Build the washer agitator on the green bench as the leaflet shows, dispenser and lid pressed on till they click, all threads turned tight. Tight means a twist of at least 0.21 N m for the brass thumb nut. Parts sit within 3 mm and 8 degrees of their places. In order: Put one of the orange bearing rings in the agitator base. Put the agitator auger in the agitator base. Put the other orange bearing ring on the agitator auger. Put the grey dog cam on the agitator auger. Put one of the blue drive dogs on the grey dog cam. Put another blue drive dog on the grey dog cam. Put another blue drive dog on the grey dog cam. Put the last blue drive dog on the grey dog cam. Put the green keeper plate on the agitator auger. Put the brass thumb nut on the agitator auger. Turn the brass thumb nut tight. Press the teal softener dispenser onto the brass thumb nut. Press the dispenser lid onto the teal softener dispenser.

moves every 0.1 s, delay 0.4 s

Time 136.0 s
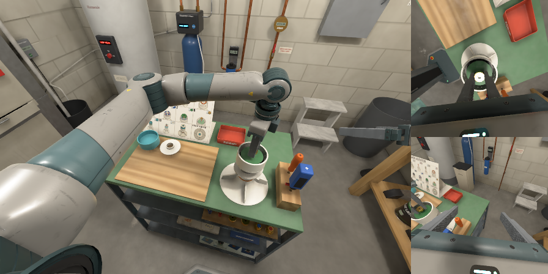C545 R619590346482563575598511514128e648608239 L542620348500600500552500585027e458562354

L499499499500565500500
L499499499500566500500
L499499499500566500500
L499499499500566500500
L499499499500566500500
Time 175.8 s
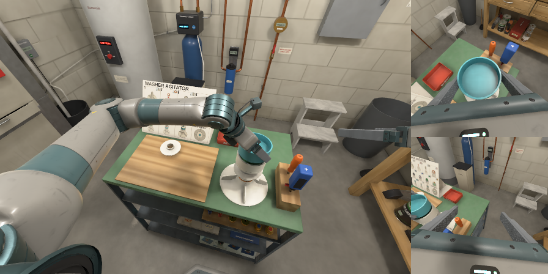C545 R620591347482563575598511514128e648608238 L545615349556579524545495411111e426580351

L500501502503500499500
L499501500504500498500
L498501498505500498500
L498501498505500497500
L498502498504500498500
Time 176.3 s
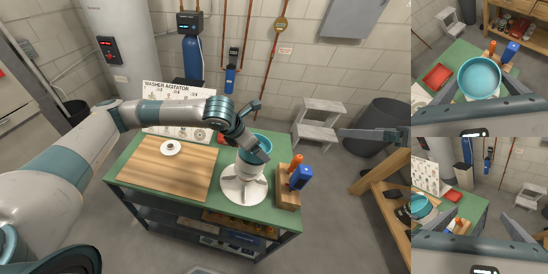C545 R620591347482563575598511514128e648608238 L545616350557579525545496411111e426581351

L498503499
hold
L499501499
hold
hold
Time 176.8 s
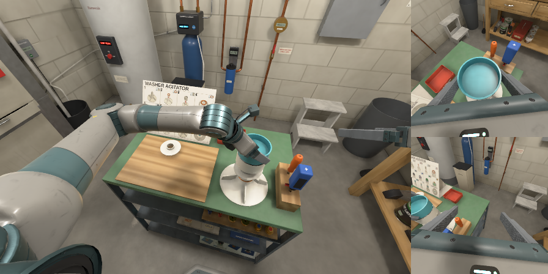C545 R620591347482563575598511514128e648608238 L545618350559575530545500411111e425584350

L499501499
L499503499
L499507499
L498511499
L498513499
L498515499
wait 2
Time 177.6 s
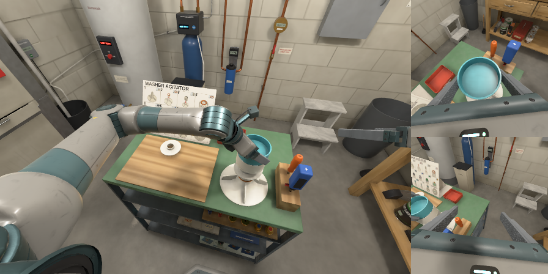C545 R620591347482563575598511514128e648609239 L545618350559575530545500411111e425585350

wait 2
L499512500
L499510500
L499505500
L498501500
L498498499
L498497499
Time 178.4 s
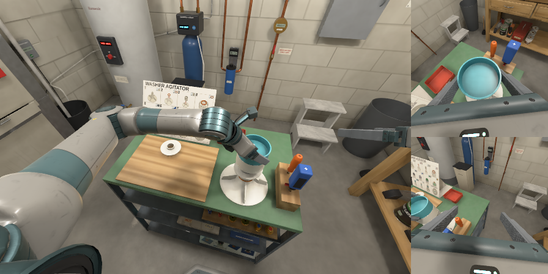C545 R620591347482563575598511514128e648609239 L545618351560574530545500411111e424586350

L498496499
hold
hold
hold
hold
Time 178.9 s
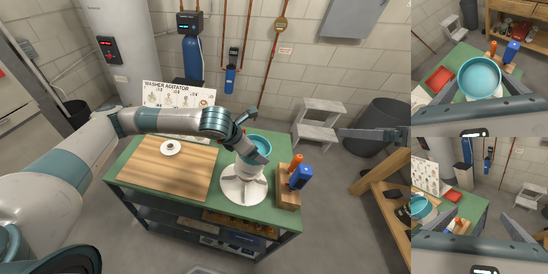C545 R620591347482563575598511514128e648608238 L545618350559575530545500411111e424585349

L498498499
L498499499500500500517
hold
hold
hold
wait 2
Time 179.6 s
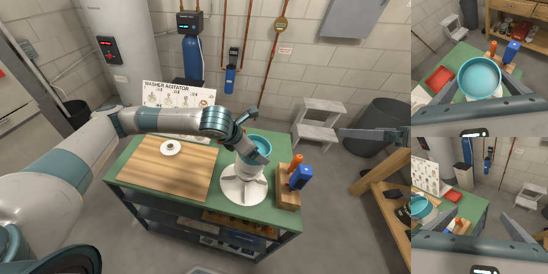C545 R620591346482563575598511514128e648608238 L545618350559575530545499411128e424585349

hold
L497496498
L495492497e498491502
L492485496
L489478495
L485469493
L480463493500499501500
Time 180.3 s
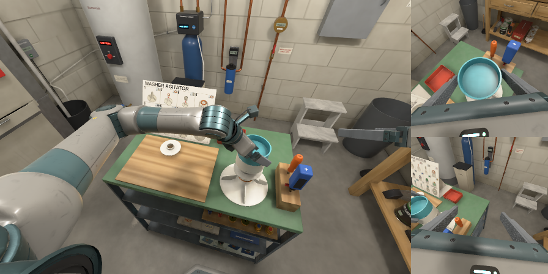C545 R620591347482563575598511514128e648608238 L544617349559575530545500411128e424584349

L467467500500497501500
L454476511500495501500
L442492523499492501500e443487487
L434504532498490502460e436494480
L430515537498488502460e436499474
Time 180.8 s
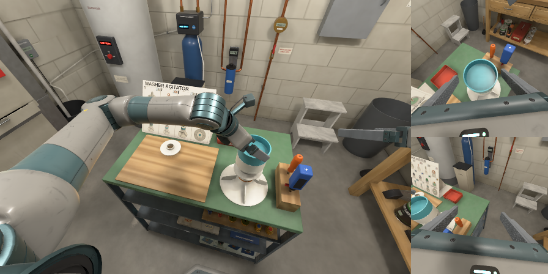C545 R620591347482563575598511514128e648608238 L537605348558575531546500411128e419576351

L429522538498486502460e437505469
L430528539499484502476e441507467
L431531540499483502500e447508466
L432535540500483502500e454509466
L433537540500482501500e458509466
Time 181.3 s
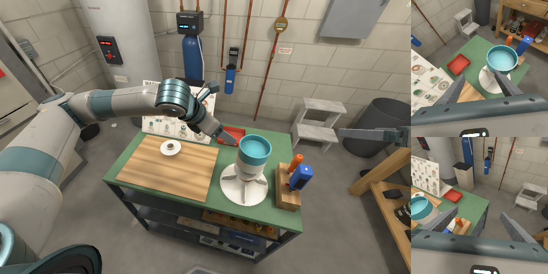C545 R620591347482563575598511515128e648608238 L510606361551577537559499420079e393573342

L434540538501482501500e463509467
L436543537501483500500e468509468
L439546536502483500500e474511471
L442550535502484499500e479512474
L447554532503485499500
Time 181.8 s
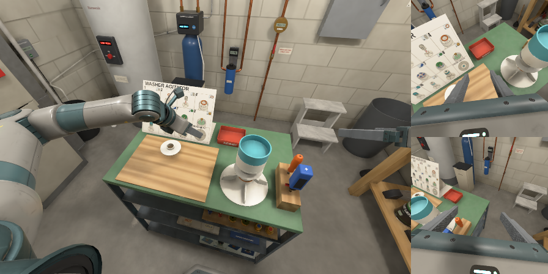C545 R620591347482563575598511515128e648608238 L481622378539579548578500437064e372577327

L453556528503487499500
L464554520502490500500
L475548514502493500500
L487537507502495500500
L494525503
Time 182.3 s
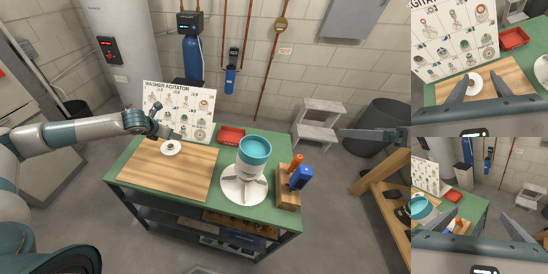C545 R620591347482563575598511515128e648609238 L457644393528577558590500457064e363582315

L498513500
L499505500500499500500
hold
L500499499
hold
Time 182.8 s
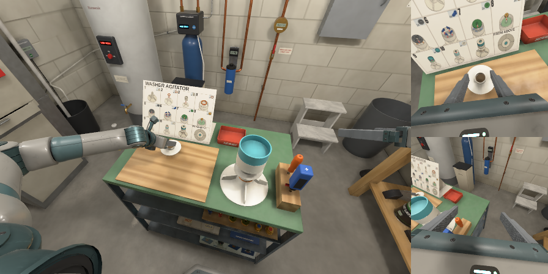C545 R620591347482563575598511514128e648608238 L450660397524576561593500463064e364589312

hold
hold
L500499499
L501499499
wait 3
L500502500
L501506502
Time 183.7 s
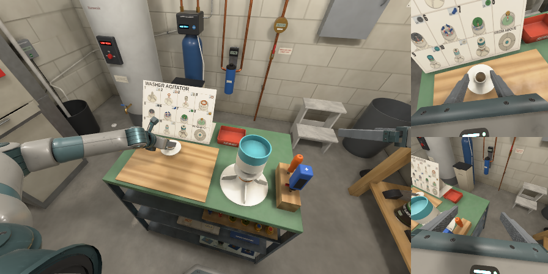C545 R620591347482563575598511514128e648609238 L450660397523576561593500464064e364589313

L502512504e506504505
L503516506
L503516506
L502514505
L501510503
L501506501
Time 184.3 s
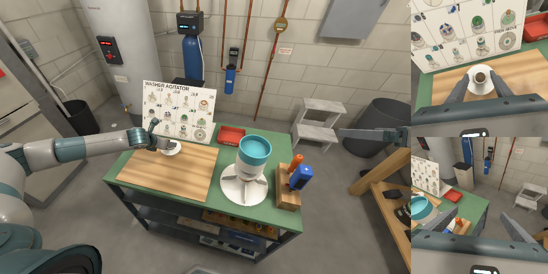C545 R620591347482563575598511514128e648609238 L451663399523576561593500464064e366591314

hold
hold
hold
L500499500500500500460
L500499500500500500460
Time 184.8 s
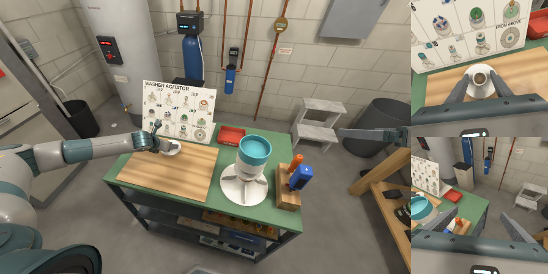C545 R620591347482563575598511514128e648608238 L452668401523576561593500464064e368593314

L500499499500500500460
L499499499500500500490
L499499499500500500490
L499499499500500500490
hold
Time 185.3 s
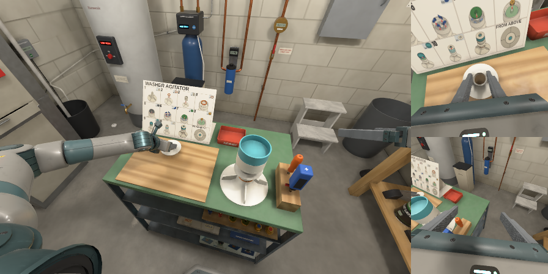C545 R620591347482563575598511514128e648608238 L452669401523576561593500464043e368593315

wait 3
L500494499
L500488499
L502475498500501500500
L505464496500503500500
L513449492499505500500
L522439487498507501500e499472513
L534434480497509502500
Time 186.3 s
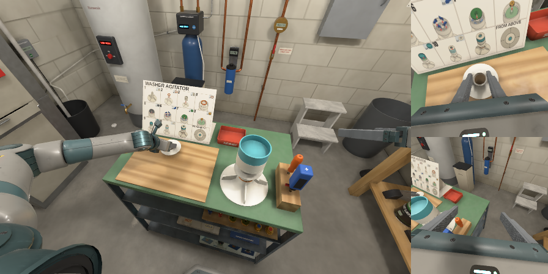C545 R620591347482563575598511514128e648608238 L452666401523576561593500464043e367592314

L543433474497512502500
L552436470496514501500
L556439467496515501500
L560444465496516501500e530482533
L562447463497516501500e536483535
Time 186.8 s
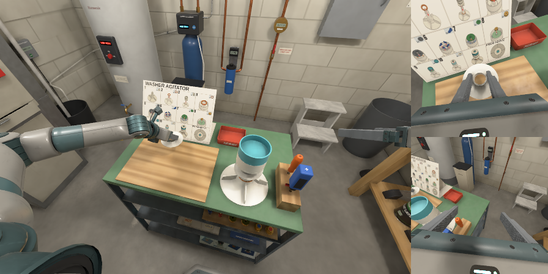C545 R620591347482563575598511514128e648609238 L460643396527578557590501456043e367581320

L565450462497517500500e541483536
L566453461498517500500e547484536
L568456460498517499500e550484535
L569459459499516499500e555483534
L570463459499516498500
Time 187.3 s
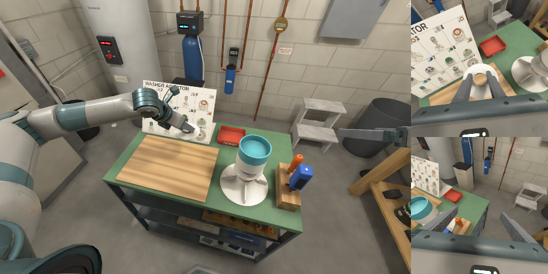C545 R620591347482563575598511514128e648608238 L485619382538581545578499437043e379574333

L570467459499515498500
L570473459499513498500
L568480460500512498500
L561494463500510498500e560500514
L550507470500507498500e548508508
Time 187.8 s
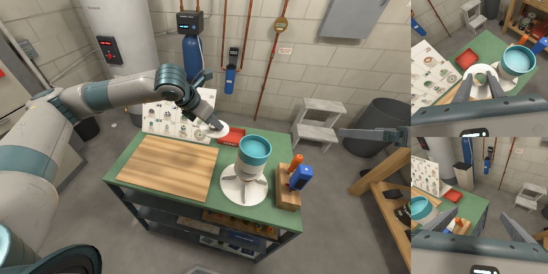C545 R620591347482563575598511514128e648608238 L515601365548581533560497420043e403567347

L531517480500505498500e527512503
L515520489e510517500
L503516496
L499510498
L499504499
